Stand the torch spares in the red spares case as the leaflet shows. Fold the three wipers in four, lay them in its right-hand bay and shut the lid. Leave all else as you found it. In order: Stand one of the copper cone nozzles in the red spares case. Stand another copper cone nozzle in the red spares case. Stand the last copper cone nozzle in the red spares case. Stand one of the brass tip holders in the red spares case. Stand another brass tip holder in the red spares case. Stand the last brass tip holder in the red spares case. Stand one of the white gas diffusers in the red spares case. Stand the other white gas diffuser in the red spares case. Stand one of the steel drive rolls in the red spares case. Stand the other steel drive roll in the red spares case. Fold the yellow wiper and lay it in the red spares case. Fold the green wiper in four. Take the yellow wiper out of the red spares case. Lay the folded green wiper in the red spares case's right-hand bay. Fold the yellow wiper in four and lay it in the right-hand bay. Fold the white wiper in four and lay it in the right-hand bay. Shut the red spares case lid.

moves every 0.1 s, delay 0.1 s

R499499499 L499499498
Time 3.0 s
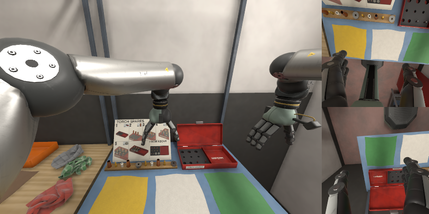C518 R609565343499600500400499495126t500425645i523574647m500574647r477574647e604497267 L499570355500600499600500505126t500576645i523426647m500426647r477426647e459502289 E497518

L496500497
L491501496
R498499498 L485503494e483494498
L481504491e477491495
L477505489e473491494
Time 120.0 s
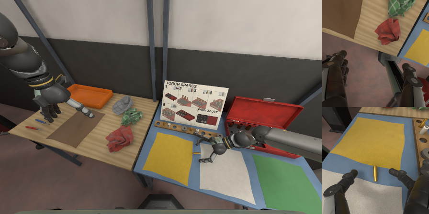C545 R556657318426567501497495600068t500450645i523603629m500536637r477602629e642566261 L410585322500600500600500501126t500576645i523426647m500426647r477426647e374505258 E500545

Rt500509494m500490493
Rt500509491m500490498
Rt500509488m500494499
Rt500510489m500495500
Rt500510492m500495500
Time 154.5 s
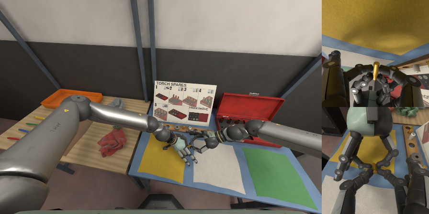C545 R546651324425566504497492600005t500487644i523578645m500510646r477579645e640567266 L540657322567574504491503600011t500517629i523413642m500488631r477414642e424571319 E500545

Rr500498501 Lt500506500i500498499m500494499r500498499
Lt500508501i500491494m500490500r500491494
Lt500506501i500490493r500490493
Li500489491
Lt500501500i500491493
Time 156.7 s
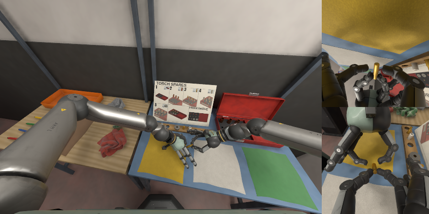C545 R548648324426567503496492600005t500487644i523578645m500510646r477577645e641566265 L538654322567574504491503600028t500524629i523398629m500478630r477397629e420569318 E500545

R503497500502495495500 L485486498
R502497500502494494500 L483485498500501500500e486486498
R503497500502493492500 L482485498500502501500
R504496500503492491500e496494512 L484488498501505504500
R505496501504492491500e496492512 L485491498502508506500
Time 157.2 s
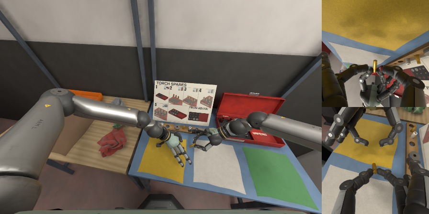C545 R551647325434575498485489598005t500487644i523578645m500510646r477577645e640563269 L529646321566575503493502600028t500524629i523398629m500478630r477397629e413560317 E500545

R506496501504491491500m500489496 L484490497502509507500
R506496500503490490500 L480489497502510508500
R506496500504490489500 L477488496502511509500
R506496501504490488500 L476488496502511509500
R506495501504490488500 L476488496502511508500e501474498
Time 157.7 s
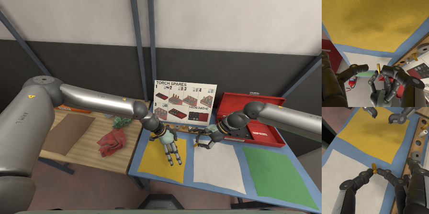C545 R555645325449586494466486593005t500487644i523578645m500510647r477577646e637560275 L519641320554584495512499599028t500524629i523398629m500478630r477397629e412548317 E500545

R507496501504489489500 L476488496502511509500
R508497500504489489500 L477487496503510509500
R508496501504490489500 L477488496503510509500
R508496501504489491500 L476488496502511509500
R507496501504487494500 L476488496502511508500
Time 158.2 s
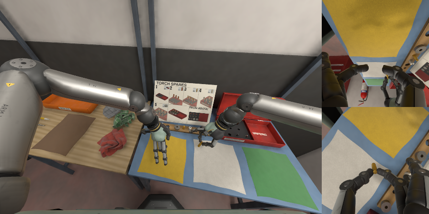C545 R560644326469595493445488583005t500487644i523578645m500510647r477577646e633557282 L506635318538592490532497595028t500524629i523398629m500478630r477397629e412535315 E500545

R506497501503486497500 L476488495502511508500
R506498501503485498500 L474488495502511508500
R506498501503485498500 L473489496503512507500
R506497501503485499500 L473490496503512505500
R506497502503485499500 L472491495503513504500e490484490
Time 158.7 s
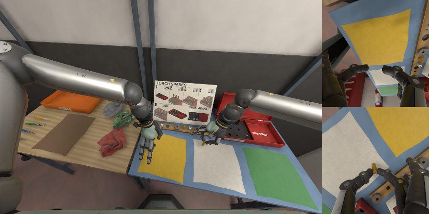C545 R565643328476597492424487564005t500487644i523578645m500510647r477577646e632555283 L492629316522597488552499585028t500524629i523398629m500478630r477397629e409525311 E500545

R507498502503485499500 L471492495503513503500e488487489
R508498502503485499500 L471492496503513502500e485489488
R508497502503485499500 L470492495503513502500e485490487
R507497501503485499500e499492502 L469492495503513502500e484490486
R507498501503485499500e499489503 L469492496503513502500
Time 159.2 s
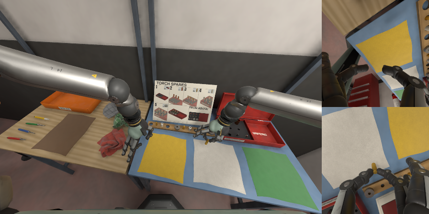C545 R569642329480598491409485539005t500487644i523578645m500510647r477577646e632553284 L476625314515598489572497570028t500524629i523398629m500478630r477397629e401519303 E500545

R507498502504485499500e498491502 L470492496503514503500
R508497502503485499500 L470493495503513503500
R508497502503485499500 L470492495503513502500
R508498501503486499500 L469492495503513502500e479501484
R508498501503486499500 L470492495503513503500e478507486
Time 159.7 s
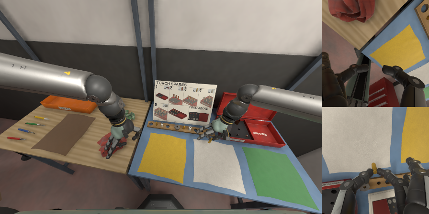C545 R574641331484598492402485510005t500487644i523578645m500510647r477577646e632550284 L460621312509599492587496549028t500524629i523398629m500478630r477397629e390516293 E500545

R507497502503485499500e499494501 L471493495503513503500e480505485
R507498502503486499500e498491502 L472493496503512502500
R506498501503488499500e500492500 L475493496503511502500
R506498500503489499500 L477494496502510502500
R506498500502489499500 L479495496502509502500
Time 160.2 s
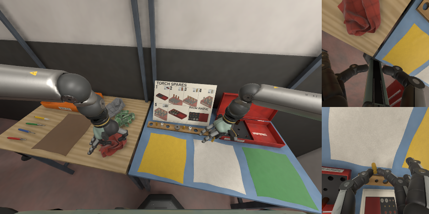C545 R578641332487599494402487484005t500487644i523578645m500510647r477577646e633547283 L445618310504600497596497527028t500524629i523398629m500478630r477397629e379518283 E500545

R505498501502491499500 L482495497502508502500
R504499501502492499500 L484495497501507502500
R503499500501493499500 L486496497501506501500
R503498500501494500500 L488497497501505501500
R502498500501496500500 L490497497501504501500
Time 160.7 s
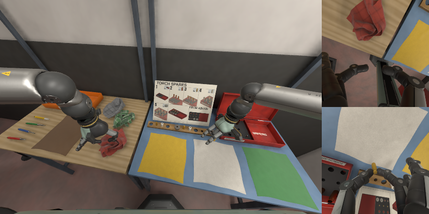C545 R581640333490599495406489468005t500487644i523578645m500510647r477577646e633546282 L436615309501600499599499514028t500524629i523398629m500478630r477397629e374519276 E500545

R502499500501497500500 L493497498501503501500
hold
L499499499
hold
hold
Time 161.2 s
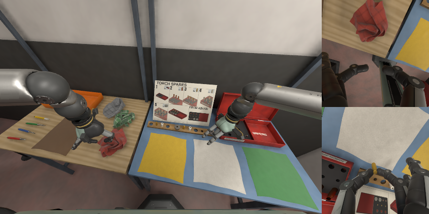C545 R582640333490599496407489464005t500487644i523578645m500510647r477577646e633546282 L433615308500600500599500510028t500524629i523398629m500478630r477397629e373520275 E500545

hold
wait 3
R503499502
R506498506 L500500499
R510498510
R514499514
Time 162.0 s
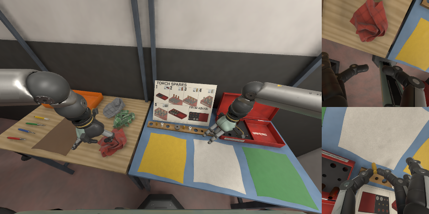C545 R584640336490599496407489464005t500487644i523578645m500510647r477577646e633546283 L434615308500600500599500510028t500524629i523398629m500478630r477397629e373520275 E500545

R518499517
R520498520
R520498521
R520498521
R521498521501500501500
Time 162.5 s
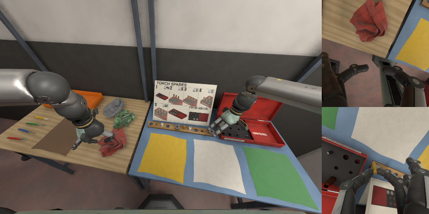C545 R595640347489599495407488464005t500487644i523578645m500510647r477577646e630546286 L434615308500600500599500510028t500524629i523398629m500478630r477397629e373520275 E500545

R521498521e491495511
R521498521e488496515
R520498522
R520502520
R518505519
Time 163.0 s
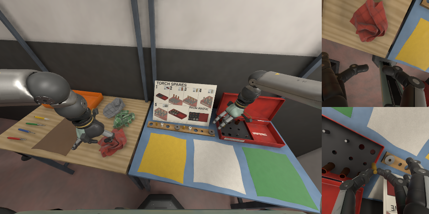C545 R606640360488599496408487464005t500487644i523578645m500510647r477577646e625545293 L434615308500600500599500510028t500524629i523398629m500478630r477397629e373520275 E500545

R512511511
R506515504
R502514501
R500510500
R499505498
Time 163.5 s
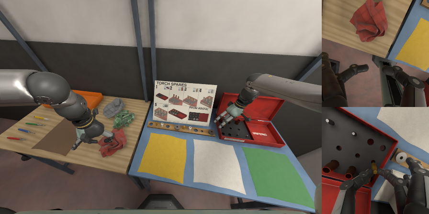C545 R610647363488599496408487464005t500487644i523578645m500510647r477577646e622549297 L434615308500600500599500510028t500524629i523398629m500478630r477397629e372520275 E500545

hold
hold
R499499499
R500501499
R500502499501500501500
R499502498502500501500
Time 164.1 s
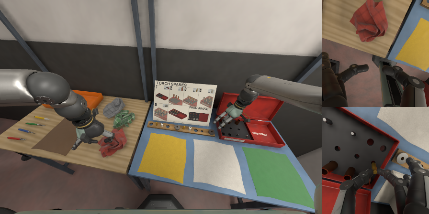C545 R610648363488599496408487464005t500487644i523578645m500510647r477577646e622550296 L434615308500600500599500510028t500524629i523398629m500478630r477397629e373520275 E500545

R499502497
R500502498501500500500
R500503499
R499503499
R499503499
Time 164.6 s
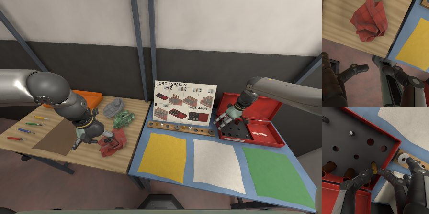C545 R609650363487599498408487464005t500487644i523578645m500510647r477577646e623551295 L434615308500600500599500510028t500524629i523398629m500478630r477397629e373520275 E500545

R500502499
R500502498
R500502498
R500502499
R499502500
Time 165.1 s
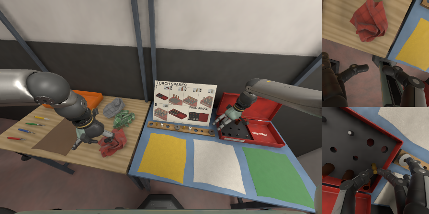C545 R610652363487599498408487464005t500487644i523578645m500510647r477577646e623552295 L434615308500600500599500510028t500524629i523398629m500478630r477397629e373520275 E500545

R499503499
R500503499
R500502499
R499502499
R499502499
